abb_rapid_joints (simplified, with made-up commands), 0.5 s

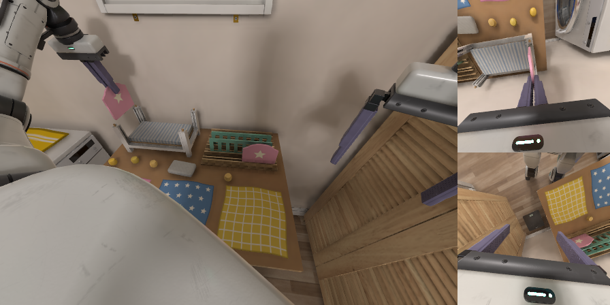R joints 113 21 -87 90 -68 101 -108, 431 -60 253, 0 0 -100, 0 100 0, 128. L joints 144 94 -105 68 70 -109 -1, 312 736 237, 23 13 -97, -52 85 -1, 5. Torso joints 393. Base. Head 38 45. Camera 133 51 476, 55 43 -71, 62 -79 0
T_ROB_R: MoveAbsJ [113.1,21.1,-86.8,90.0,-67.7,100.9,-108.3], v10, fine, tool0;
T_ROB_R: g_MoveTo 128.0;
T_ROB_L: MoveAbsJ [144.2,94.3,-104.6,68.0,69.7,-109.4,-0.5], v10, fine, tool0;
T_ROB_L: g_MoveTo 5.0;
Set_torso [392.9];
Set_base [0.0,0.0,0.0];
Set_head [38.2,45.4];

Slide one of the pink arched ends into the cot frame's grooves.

T_ROB_L: MoveAbsJ [143.7,95.5,-105.3,69.0,69.6,-108.4,0.0], v30, fine, tool0;
T_ROB_L: g_MoveTo 0.0;
